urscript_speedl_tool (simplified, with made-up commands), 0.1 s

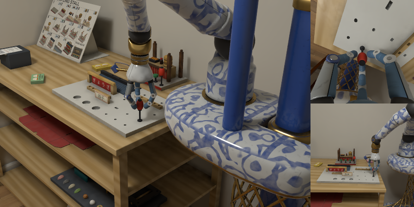R -46 565 1188, -1 100 0, 74 1 67, 28, tips 0 -22 147, 19 11 147, -19 11 147. Base. Camera 647, 1 43 90, 100 -1 0

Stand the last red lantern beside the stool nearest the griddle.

speedl(in_tool([0.000, 0.000, 0.000, 0.00, 0.00, 0.00]), a=5)
rq_move(242)
set_thumb([0.000, 0.012, 0.002])
set_index([0.000, 0.000, 0.000])
set_middle([0.010, -0.005, -0.003])
set_base([0.000, 0.000, 0.00])
